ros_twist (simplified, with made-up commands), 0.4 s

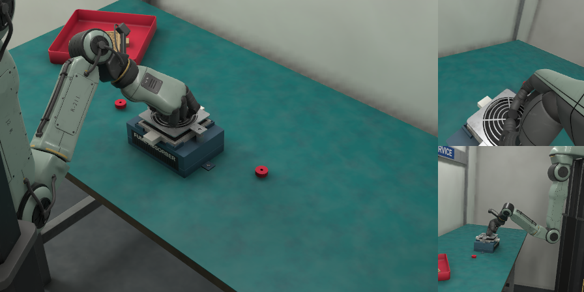R 475 -188 92, 38 -8 -92, -16 -99 2, 7, tips 23 37 128, 24 73 131, 8 54 75, -13 52 67. Base. Camera -693 -530 992, 76 16 -63, 21 -98 1

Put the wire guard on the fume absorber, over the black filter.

twist: {linear: {x: 0.006, y: -0.003, z: -0.006}, angular: {x: 0.00, y: 0.00, z: 0.02}}
gripper: {position: 0.000}
thumb: {thumb_x: 0.000, thumb_y: 0.000, thumb_z: 0.000}
index: {index_x: 0.000, index_y: 0.000, index_z: 0.000}
middle: {middle_x: 0.000, middle_y: 0.000, middle_z: 0.000}
ring: {ring_x: 0.000, ring_y: 0.000, ring_z: 0.000}
cmd_vel: {linear: {x: 0.000, y: 0.000}, angular: {z: 0.000}}
